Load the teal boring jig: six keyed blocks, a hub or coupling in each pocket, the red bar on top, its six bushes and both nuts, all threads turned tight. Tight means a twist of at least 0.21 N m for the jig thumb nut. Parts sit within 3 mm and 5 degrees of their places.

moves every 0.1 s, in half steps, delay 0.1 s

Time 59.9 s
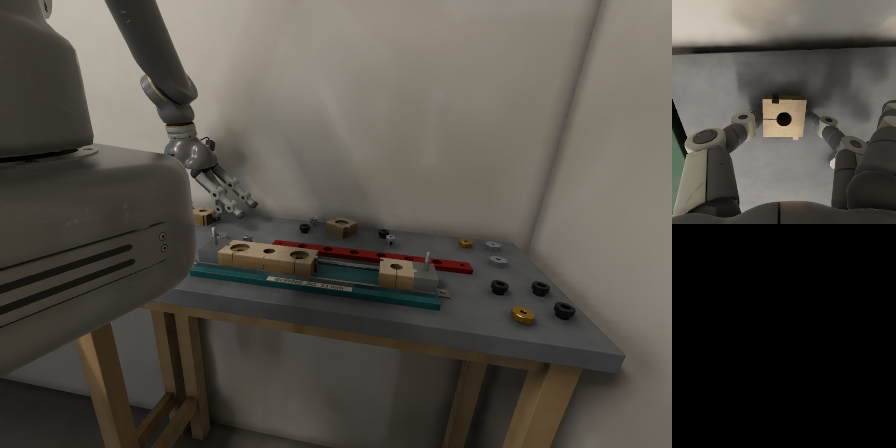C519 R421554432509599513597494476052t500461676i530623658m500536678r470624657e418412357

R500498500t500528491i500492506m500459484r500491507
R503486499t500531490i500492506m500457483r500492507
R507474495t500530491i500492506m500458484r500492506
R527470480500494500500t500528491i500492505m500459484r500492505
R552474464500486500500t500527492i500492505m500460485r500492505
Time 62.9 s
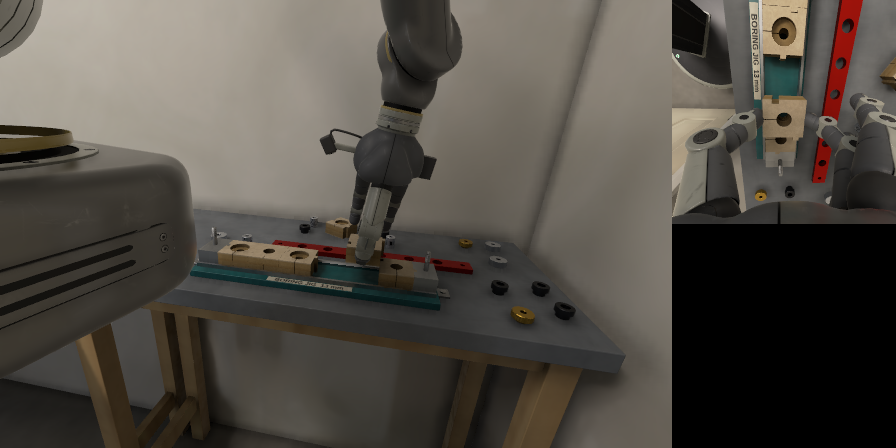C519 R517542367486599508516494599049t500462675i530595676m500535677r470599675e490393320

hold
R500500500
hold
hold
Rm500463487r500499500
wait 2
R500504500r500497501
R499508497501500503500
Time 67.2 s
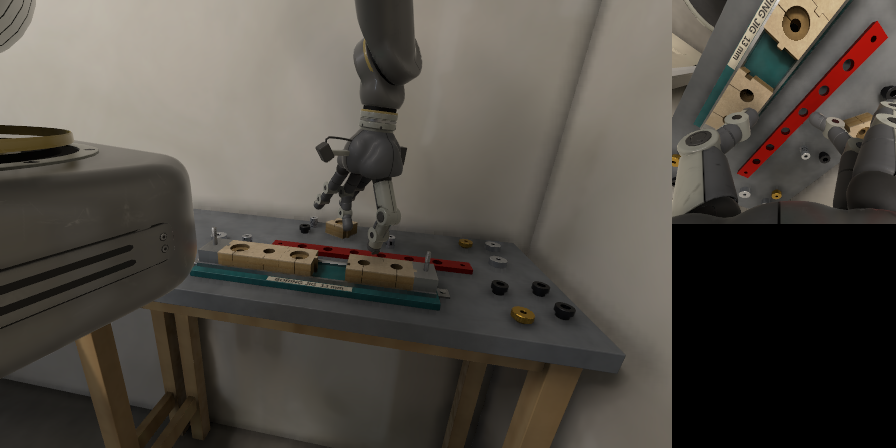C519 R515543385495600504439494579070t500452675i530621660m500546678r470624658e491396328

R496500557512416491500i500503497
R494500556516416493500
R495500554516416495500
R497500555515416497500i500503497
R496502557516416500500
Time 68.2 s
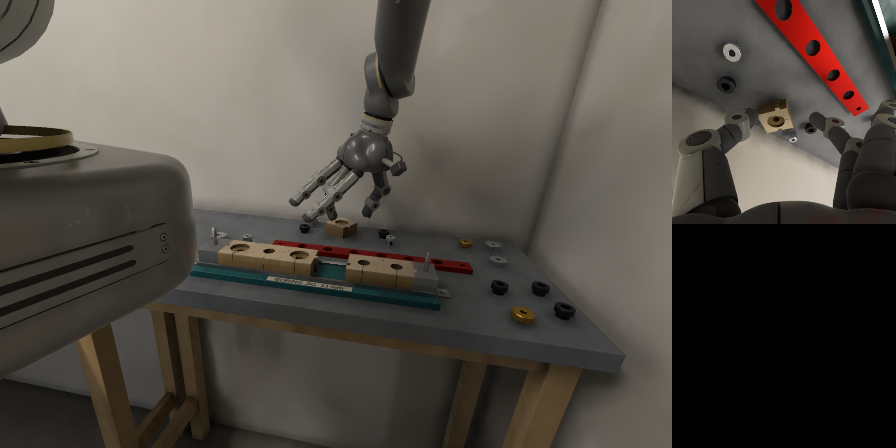C519 R512544417479596517425495435070t500452675i530622659m500546678r470625657e520419328

R497518535504472505500e540562511
R498516520502488501500e525540505
R499510506e514520499
R500504500
R501504498
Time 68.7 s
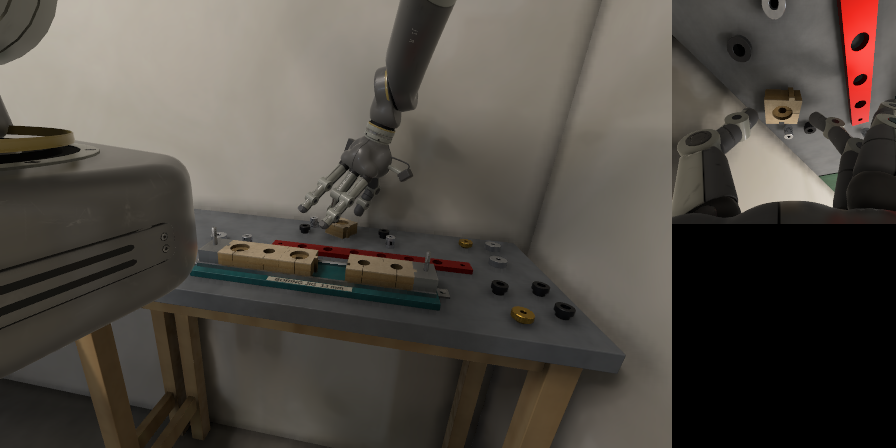C519 R512547423473595514439495421070t500452675i530622659m500546678r470625657e526429329

hold
hold
hold
hold
R498512499
R498522499
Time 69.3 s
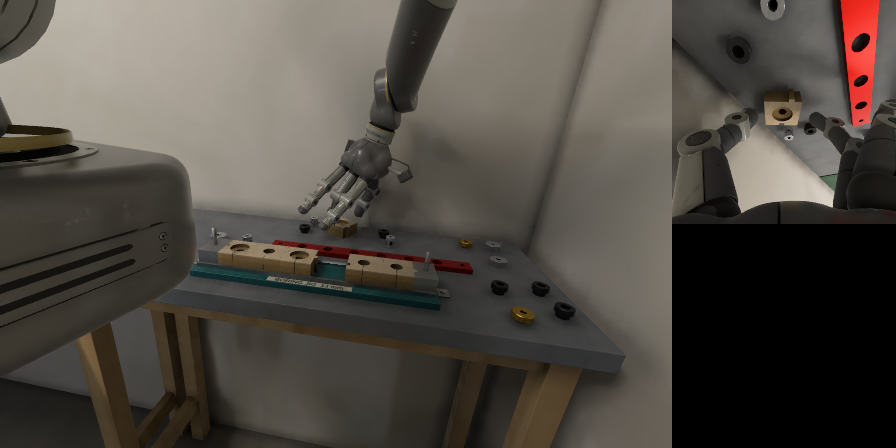C519 R512548423473595515438495421070t500452675i530622659m500546678r470625657e526429330

R500524500
R500520500
R500516500
R500512500
R500508500
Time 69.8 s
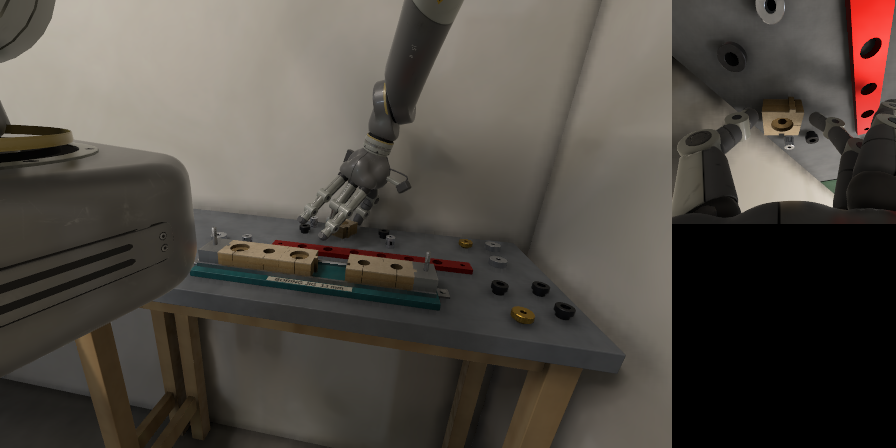C519 R512554423473595514438495421070t500452675i530622659m500546678r470625657e527432331

hold
hold
hold
Rt500508501i500502498m500492501
Rt500512501m500488501
Rt500507500m500493500
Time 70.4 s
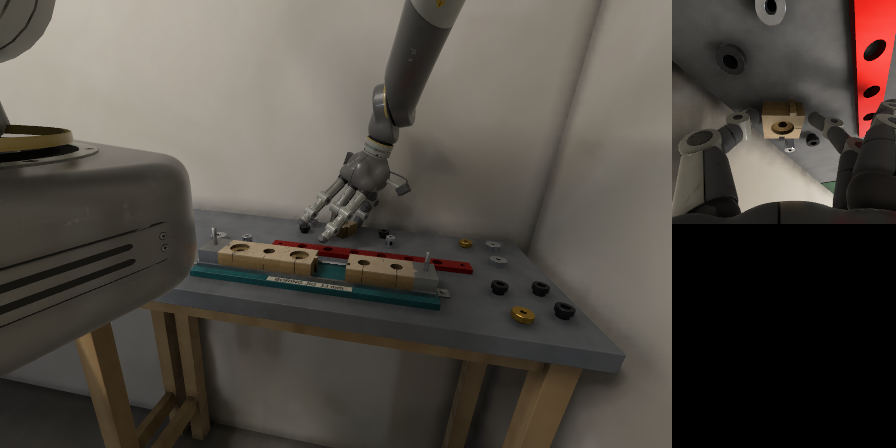C519 R512554423473595514438495421058t500458676i530622660m500539678r470625657e528433331

Rt500508499i500501499m500488498r500498502
Rt500518495i500499501m500473492r500493506
Rt500528491i500495504m500459484r500493506
R498492499t500530490i500493506m500458483r500492506
R499478497500502500500t500529491i500492506m500459484r500492506
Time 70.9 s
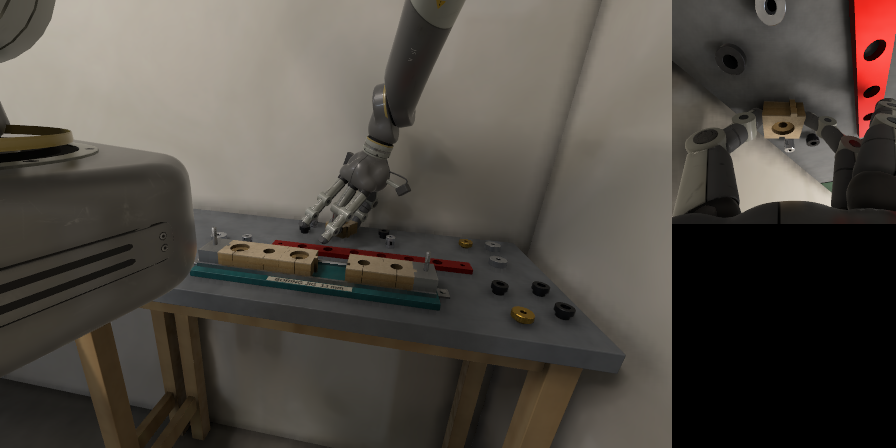C519 R511554423473595514438495421049t500462675i530617664m500535677r470617663e527432331

R499472490500514500500t500527492i500493505m500461485r500492506
R498476478500534500500t500526492i500495503m500462486r500492505
R498482471500554500500t500525493m500463487r500492505
R496486470500572500500i500501499m500464487r500492505
R493490471500580500500t500524493r500492505e432422499
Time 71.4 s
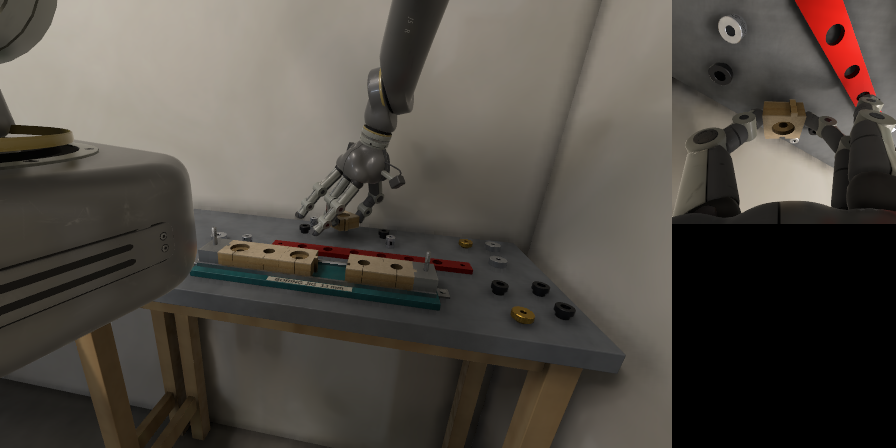C519 R511548417481595524412495452049t500462675i530603673m500535678r470605671e521419325

R492492473500582500500r500493504e406416521
R496492475500580500500r500496502e400426532
R498492478500574500500e406444533
R497494480500568500500m500465488r500498500e410458535
R496496482500564500500
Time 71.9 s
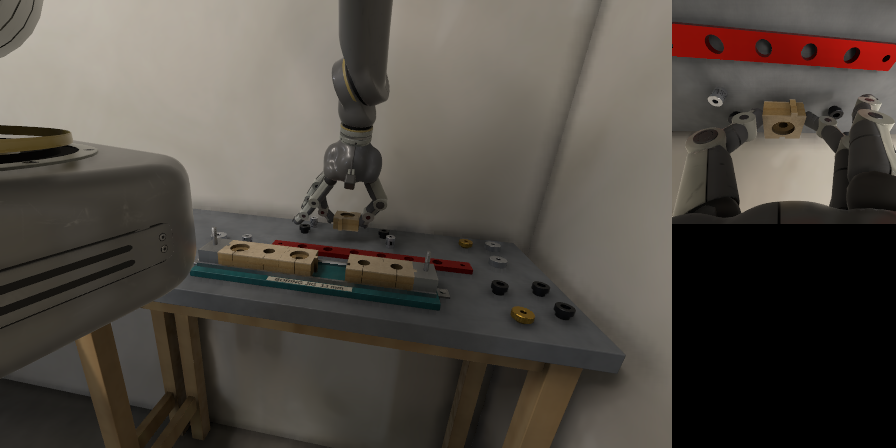C519 R510547411502595531403494524049t500462675i530603674m500535678r470598675e496401332

R496494482498560499500r500497501
R496494482498560499500e421482532
R496496482498562499500e427488528
R496496482498562499500e427492528
R495496484500562500500e433496527
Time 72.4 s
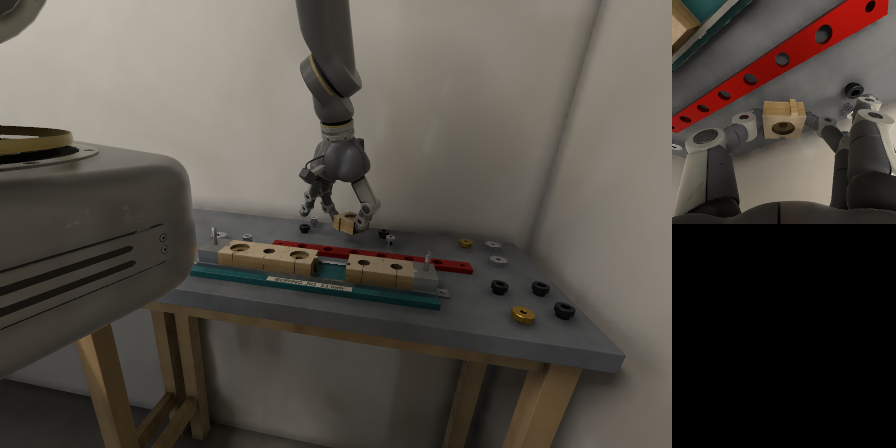C519 R510545405518595524433494574049t500462675i530603674m500535678r470595676e475396340

R496496482500566500500e437500527
R497496480498570499500e437504527
R496496482498574499500e439508528
R495496479497582501500
R496496477497586501500
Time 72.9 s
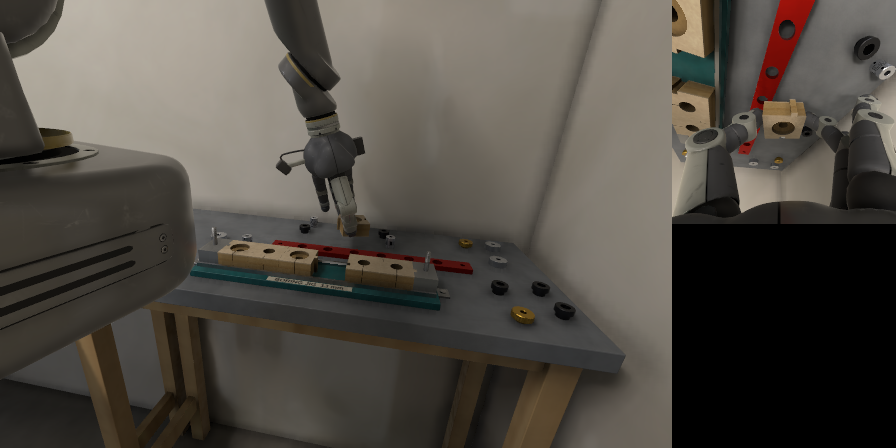C519 R509544400529595507497494600049t500462675i530602674m500535678r470595676e459397347

R499496477498588499500
R499496477498588499500
R498496478500588500500e492518523
R499496477500588500500
R500496475499586502500
